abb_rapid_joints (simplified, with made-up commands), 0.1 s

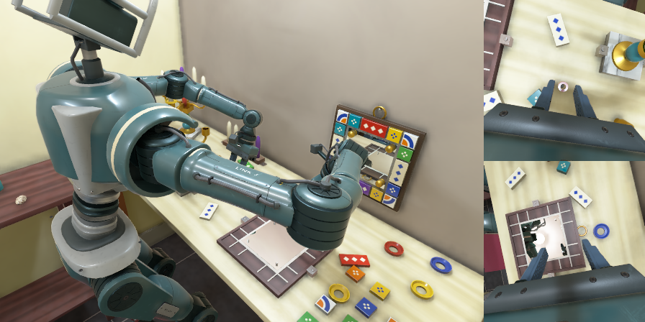R joints 90 77 -100 101 -68 71 -71, 417 -333 152, 0 42 -91, 100 0 0, 67. L joints 82 6 -105 67 111 -85 59, 418 -4 75, -43 0 -90, -1 100 0, 37. Torso joints 404. Base. Camera -180 -712 707, 57 63 -53, 75 -66 1
T_ROB_R: MoveAbsJ [89.6,76.6,-100.0,101.2,-68.4,70.6,-71.2], v10, fine, tool0;
T_ROB_R: g_MoveTo 66.9;
T_ROB_L: MoveAbsJ [82.3,6.0,-104.6,67.5,111.0,-85.3,58.8], v10, fine, tool0;
T_ROB_L: g_MoveTo 37.1;
Set_torso [403.6];
Set_base [0.0,0.0,0.0];

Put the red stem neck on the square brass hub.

T_ROB_L: MoveAbsJ [82.1,6.0,-104.7,67.4,110.8,-85.1,59.0], v20, fine, tool0;
